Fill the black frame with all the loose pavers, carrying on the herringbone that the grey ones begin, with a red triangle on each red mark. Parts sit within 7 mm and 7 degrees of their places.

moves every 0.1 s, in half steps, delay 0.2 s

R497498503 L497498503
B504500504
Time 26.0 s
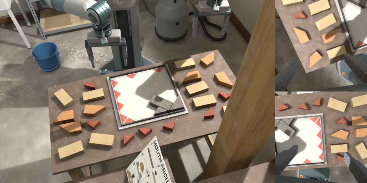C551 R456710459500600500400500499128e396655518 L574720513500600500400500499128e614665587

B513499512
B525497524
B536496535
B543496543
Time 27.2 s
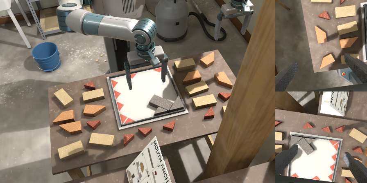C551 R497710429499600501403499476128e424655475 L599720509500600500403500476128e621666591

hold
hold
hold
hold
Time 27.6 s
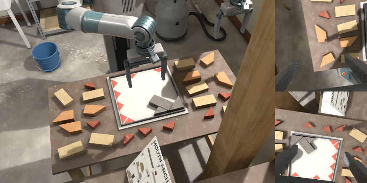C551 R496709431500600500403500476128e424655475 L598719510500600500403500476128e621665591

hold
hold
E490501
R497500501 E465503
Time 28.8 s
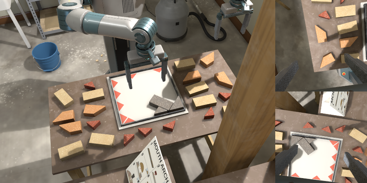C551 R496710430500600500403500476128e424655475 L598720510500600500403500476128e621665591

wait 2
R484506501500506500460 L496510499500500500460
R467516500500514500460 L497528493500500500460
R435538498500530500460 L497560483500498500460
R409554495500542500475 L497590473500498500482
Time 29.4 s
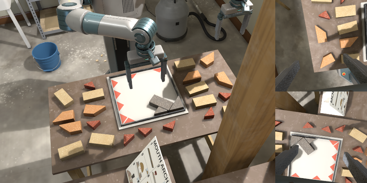C551 R496711430499600500403499478108e424655475 L599721509500600500403500476105e621665591

R383572492500554500500 L498614465e500522465
R371578492500560498500 L497628463498498500500
R367582495500564498500 L499636461
R365582495500564498500e376532497 L499638461498496498500
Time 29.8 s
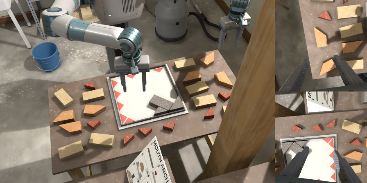C551 R480721429499600500400499503068e409658471 L599737504499600501403500475072e622669587

R367582495502564500500 L501634464
R365584493502564500500 L500624467
R365584495502564500500 L499598473498498500500e496544457
R363582495500564500500 L497566481
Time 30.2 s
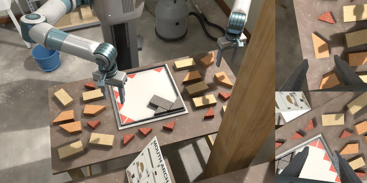C551 R457735428500600500409500541068e386663471 L599761498500600501404501474072e621674579

R365582495500564500500 L498534491
R365582493500564500500e405538527
R365584493500564500500
R367586493500564500500
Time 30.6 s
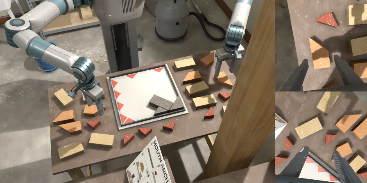C551 R434750427500600500431500572068e366670474 L599772494500600501404500473072e621680573

R373586495500560500500
R383578494500556500500
R409562497500542500500
R438542496500530500500
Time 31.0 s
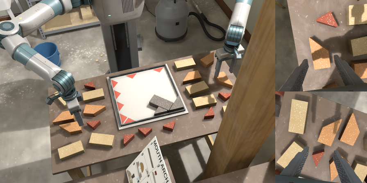C551 R412765425500600500462500593068e351677479 L599772494500600500404500473072e621680573

R469522500
hold
R498500502
R500498502498500502500
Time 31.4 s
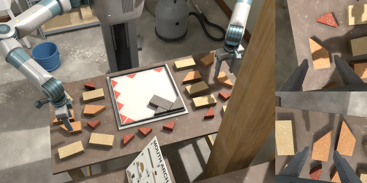C551 R401772425501600501479499598068e343682483 L599772494500600500404500473072e621680573

hold
hold
R498496502500500500500
hold
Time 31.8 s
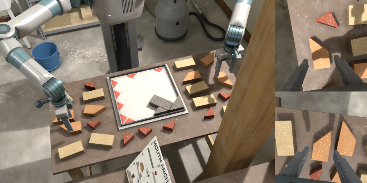C551 R401773425500600500479500598068e343682483 L599772494500600500404500473072e621680573

hold
R500498502
L497496504
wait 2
L500496502
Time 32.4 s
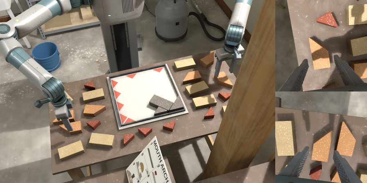C551 R401772425500600500479500598068e343682483 L599772495500600500404500473072e621680573

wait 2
R500520502
R502538502e512512492
R501550504
R500546502
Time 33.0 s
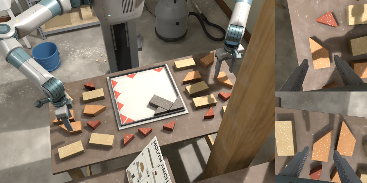C551 R401773424500600500479500598068e343683483 L599772495500600500404500473072e621680573

R500534502
R498520502
R499508504
R497502504500500500460
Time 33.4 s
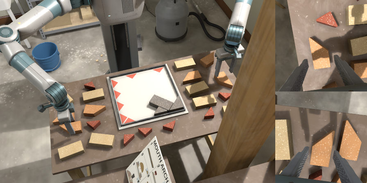C551 R402781425500600500479500598068e345685482 L599772495500600500404500473072e621680573

R499500504500500500460
R500500502500500500460
R500500502500500500490
R500500502500500500490
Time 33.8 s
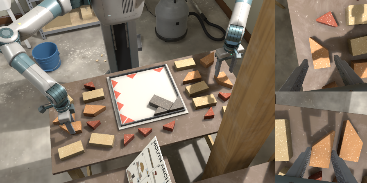C551 R402782425500600500479500598055e345686482 L599772495500600500404500473072e621680574

R500500502500500500490
R498496502
R498478502
R500454502
R504434503500498500500
R511426504500496500500
R537432509500490500500
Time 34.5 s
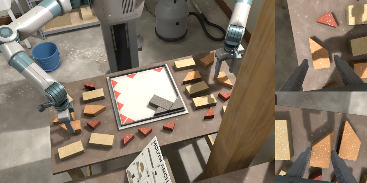C551 R402779425500600500479500598055e344685482 L599772494500600500404500473072e621680573

R568444515500484500500
R608462522500474500500e565476465
R635478529500466500500e585480457
R653488533500462500500
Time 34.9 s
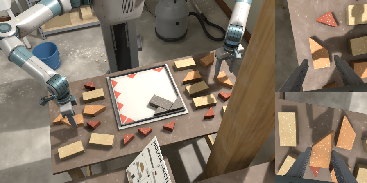C551 R409768426500600500473500596055e346680482 L598772495500600500404500473072e621680574

R659494534500460500500
R659496534500460498500
R659496534500460498500
R658496536500460498500e631502465
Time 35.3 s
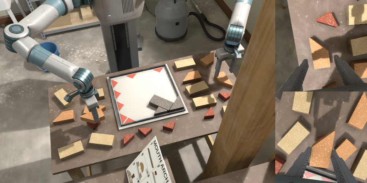C551 R435766431499600500452499588055e362677474 L599772495500600500404500473072e621680573

R658496536498460498500e633500472
R659498534498460498500
R657500533498460498500
R649504532500462500500
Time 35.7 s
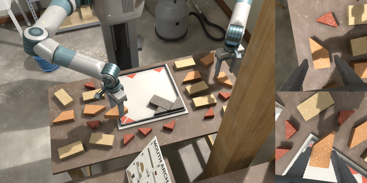C551 R463766437500600500432499573055e383678468 L599772495500600500404500473072e621680573

R633506529500466500500
R603506523498474500500
R570502517498482498500
R535500511
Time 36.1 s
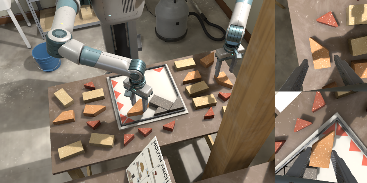C551 R488768442499600501418499557055e407680466 L599772495500600500404500473072e621680573

hold
hold
L498498502
hold
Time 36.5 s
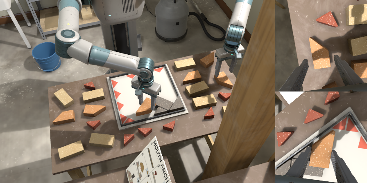C551 R495768443500600500414500552055e415682467 L599772495500600500404500473072e621680573

hold
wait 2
R495494503
hold
hold
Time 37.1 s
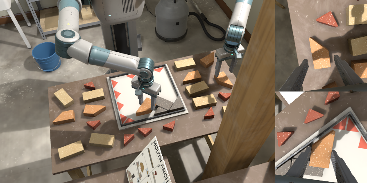C551 R495768443500600500414500552055e415682467 L599772495500600500404500473072e621680573

hold
R500510502500498500500 L500516500
R504524501 L500536498
R507536503 L500548498498500500500
R511534504 L500546498
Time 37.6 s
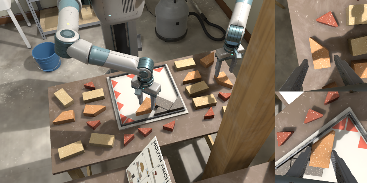C551 R495768443500600500414500552055e415682467 L599773495500600500404500473072e621680573

R509530504 L500530500
R506524503 L498518502
R502514500 L498506502
R500508502500500500513 L498502502500500500460
